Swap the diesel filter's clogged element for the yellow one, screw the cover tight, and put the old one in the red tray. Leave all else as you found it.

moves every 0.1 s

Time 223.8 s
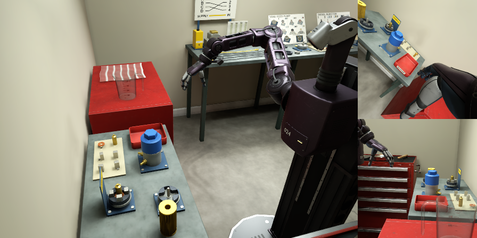C531 R516620518500600500405500468080t513490603i518589604m503590605r489590602l476588586e602570541

R500500499
R500500498
R499503496498500499500
R499507492496501499500e496512505
R497512486493501498500e493521509
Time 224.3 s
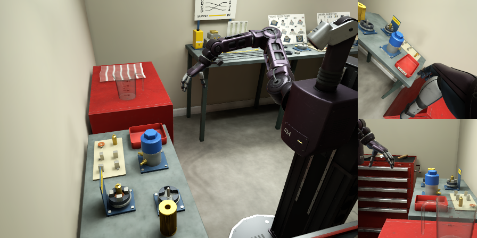C531 R516622516501600496405500469080t513490603i518589604m503590605r489590602l476588586e601572541

R496515479490501497500e489528511
R494518472488500496500e483533511
R493518463486499495500e478538510
R492518455486498493500e471541508
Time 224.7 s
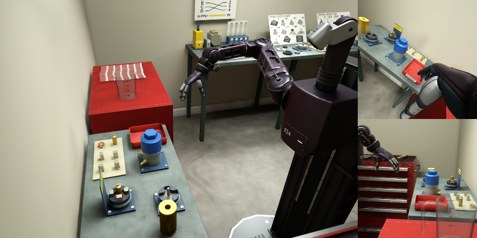C531 R514629504507597479405500469080t513490603i518589604m503590605r489590602l476588586e595584546

R492515448487497492500e465538504
R492511442489496492500e458535499
R493506437492495493500e453528494
R495500435496494494500e449520489
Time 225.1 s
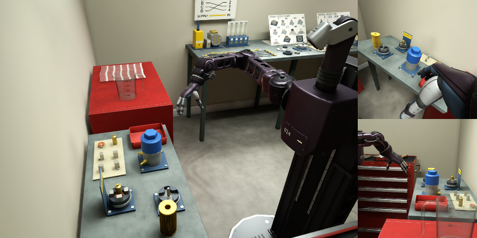C531 R511633481519592467407505463080t513490603i518589604m503590605r489590602l476588586e579598546

R498495435499494495500e448511483
R500490438503494496500
R501486444506496499500
R502483450509498502500
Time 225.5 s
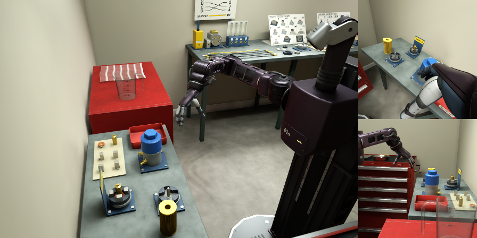C531 R511629457525593473411511457080t513490603i518589604m503590605r489590602l476588586e558601537

R503481458510499505500
R503480466512501507500e468475473
R503481473512503509500e487434478
R502480480511504510500e496432481
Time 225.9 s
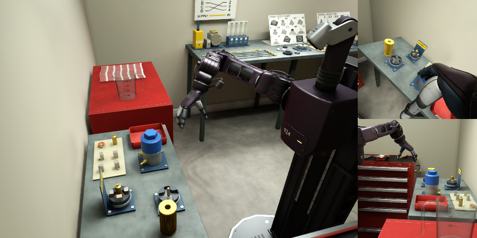C531 R511622445516598487409510459080t513490603i518589604m503590605r489590602l476588586e544592526

R501480486511506511500e498444480
R500482491509506511500e499461482
R500487494507504508500e500475487
R499490496505503506500e501482491
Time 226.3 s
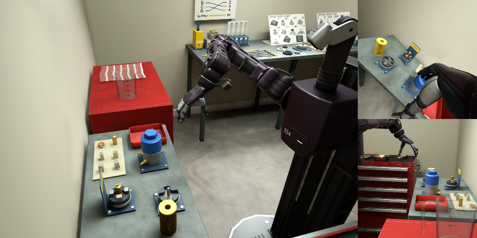C531 R511615442502600499406502467080t513490603i518589604m503590605r489590602l476588586e543574519

R500494497503502504500e500490495
hold
hold
hold
hold
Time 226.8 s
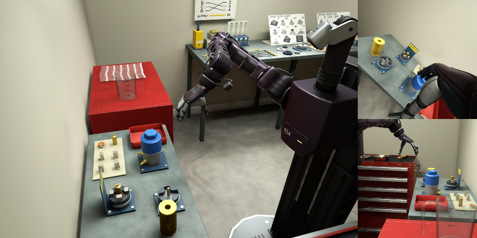C531 R510615442500600500405500468080t513490603i518589604m503590605r489590602l476588586e543571517

hold
hold
R501499499
R502499498
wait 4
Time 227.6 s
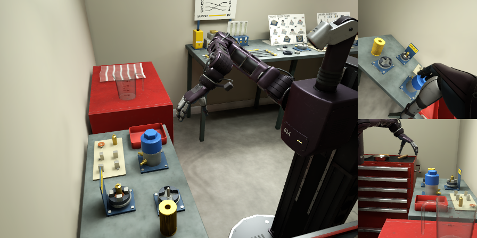C531 R511614442500600500405500468080t513490603i518589604m503590605r489590602l476588586e543571517

B505494503
B514483509
B523471515
B530463520
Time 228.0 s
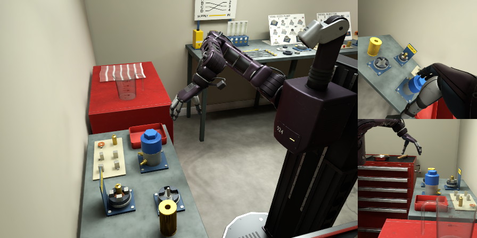C531 R502614444499600500406500465080t513490603i518589604m503590605r489590602l476588586e535571519

B536457524
B538455525
B538455524
B534459522
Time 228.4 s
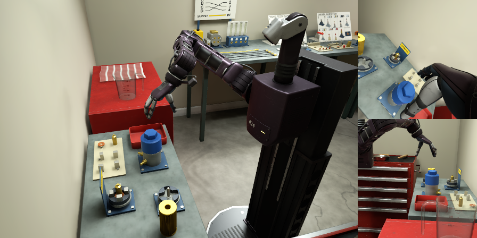C531 R479615448500600500409500458080t513490603i518589604m503590605r489590602l476588586e508571525

B527467518
B518477512
B509489506
hold
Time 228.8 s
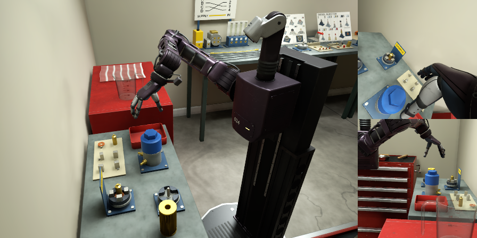C531 R470615449500600500411500455080t513490603i518589604m503590605r489590602l476588586e492571527

hold
hold
hold
hold
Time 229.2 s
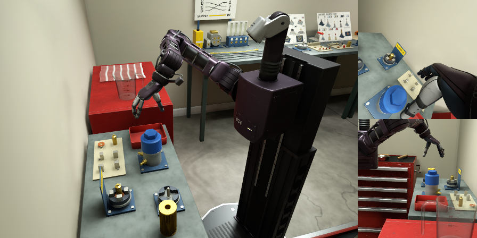C531 R471614449500600500410500455080t513490603i518589604m503590605r489590602l476588586e493571527

hold
hold
hold
Rt500498500i500502499m500501500
Rt500493497i500509496m500505498r500503499l500501499
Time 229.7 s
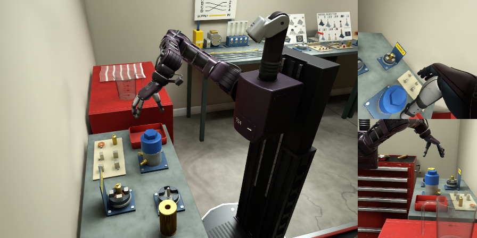C531 R471614448500600500410500455080t512489603i518589604m503590605r489590602l476588586e493571527

Rt500486492i500512493m500512493r500509495l499505497
Rt499483489i500518488m500516489r500514491l499511491
Rt500486488i500514489m500515488r500515490l498514488
Rt500492492i500511490m500511491l498513487
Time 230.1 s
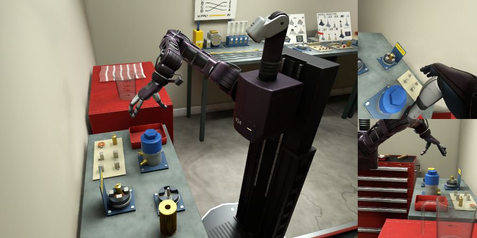C531 R471614449500600500410500455080t512472593i518605596m503605595r489603594l476596580e493571527

Ri500507493r500508494
Ri500503497r500505496
Rt500500501i500497502m500498502r500498501l501500500
R501502499500504500500t500507507i500486510m500488509r500488509l502495505
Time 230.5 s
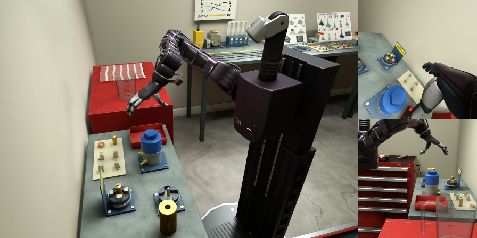C531 R471614449500600500410500455080t512469589i518610590m503611591r489610589l475602573e493571527

R501505499500510500500t500512509m500488509e501490494
R501512499500521500500t500511508i500494504m500490507r500494504l501495505e503477483
R501517499500531500500i500496502r500496502l500497502e504466470
R502521498500539500500t500501501i500496502m500499500e505459456
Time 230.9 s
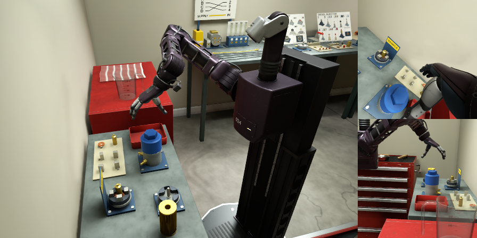C531 R471619449500600500402500480080t512481598i518599598m503598600r489599597l477595580e493563521

R502523498501542500500t500492494i500500501m500500501e508456444
R501524499501544500500t500498499i500500501m500499501e512459435
R500524500500545501500t500502501m500499501e510472434
R500526500500545501500t500503502i500499500e507485436
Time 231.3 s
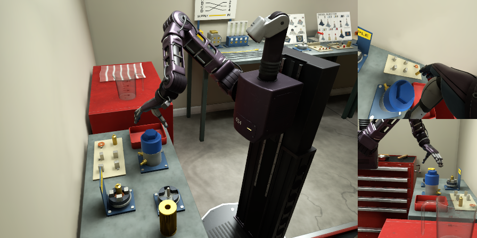C531 R471628448501600500407500538080t513479598i518597600m503597601r489597598l477595580e497548497

R501530500500544501500t500503501l500500501e499501443
R501530499500539500500t500502501e492512456
R501527499500532500500
R501521499500521500500
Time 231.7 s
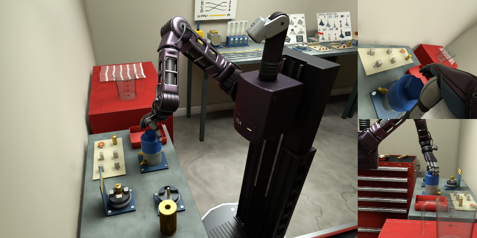C531 R471640448500600500440500580080t512482599i518597600m503597601r489597598l476595581e495551478

R501515500500511500500
R502508500
hold
R502500499
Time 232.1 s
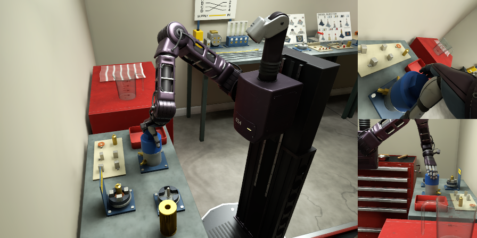C531 R471644449500600500448500586080t512482599i518597600m503597601r489597598l477594581e493554476

hold
hold
R500499499t500506503i500493504m500492504r500492504l500489507
R500499499500499500500t500511505i500489505m500488504r500488504l500486509
R500500499500498500500t500511505i500488505m500488504r500488503
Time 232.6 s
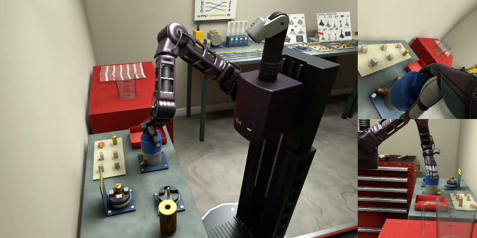C531 R470644448501600500448500585080t512486602i518591603m503591604r489591601l476586587e493554476

R500500499500497501500t500511503i500489503m500489502r500492501
R500500499500495501500t500509501i500496501m500494500r500494500
R501499499500491500500t500497499m500501500r500495500
R501499499500484500500t500512502i500490502m501497500
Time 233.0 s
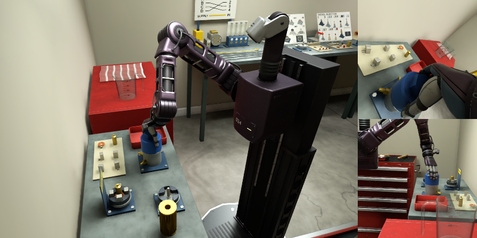C531 R470644448500600500442500581079t513493604i517585605m503584605r490581602l476580590e493554476

R501499499500477500500t499529502i500481502m501492500
R501499499500470500500t500544499i500475502m501487500
R501500499500462500500
R500500499500453500500t496544497i501471499m501484499r500495500l500496502e495503540
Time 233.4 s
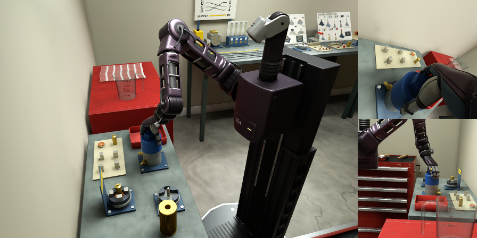C531 R470644448500600500416500554075t516496605i516584605m503583605r489580602l476580590e493552482

R500500499500446500500r500493501e489515559
R500500499499443499500t496543497m501483499e485534576
R501500500499443500500e488549585
R501500500499443500500e496559584
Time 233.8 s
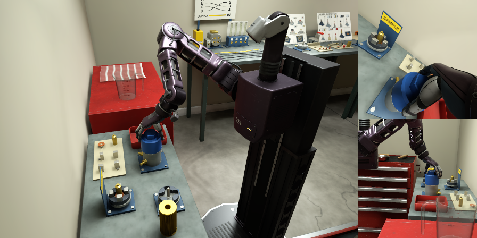C531 R471644448500600500402500482074t512496605i518583605m503583605r489579602l476576591e489563509

R500500500500444500500e504560572
R500500500500447500500e509552554
R500500500500449500500
R499500500500452499500e508518520
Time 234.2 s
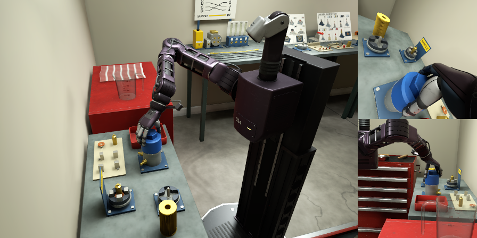C531 R471644448499600501439500421074t512496605i519583605m503583605r489578602l476576591e491582531

R499500499500454499500e502519510
R499500499500456499500e497523505
R499500499500455499500t501544498i498473500r501496500
R499500499500452499500
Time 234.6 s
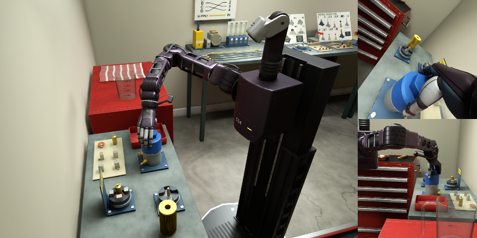C531 R471644449499600500497500400074t512496605i519583605m503583605r489578603l476576591e490589533

R499500498500449499500
R499500498500446499500
R500500498501444499500e478504460
R500500498501443499500e479499455
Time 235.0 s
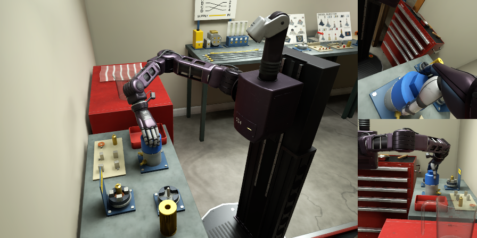C531 R470644449499600500564500423074t514496605i518583605m503583605r489579602l476576591e484592523

R501500497501448499500t498543497m501483499r501495500e484483453
R501500497500455499500e491461449
R501500497501467499500e499452453
R501499497501478500500e503460461
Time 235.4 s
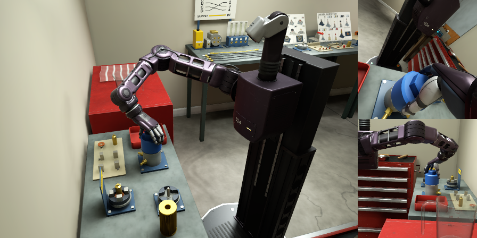C531 R470644449500600499597499474074t513496605i518583605m503583605r489578602l476576591e480581505

R501499498501488500500e504476476
hold
Rt497543497m502483499r501495500
hold
